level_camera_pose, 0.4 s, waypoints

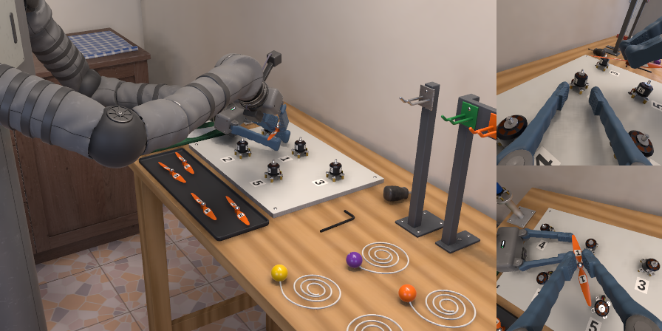R 66 584 1366, 35 68 64, 88 -1 -48, 10. L 72 659 1440, 85 23 -48, -49 0 -87, 36. Camera 1520, 0 45 89, 100 1 0
R516646592535568564588499452010 L518665610585523452451500413036

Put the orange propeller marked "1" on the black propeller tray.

R491646574507568573600500490007 L506651617581537454451500413077
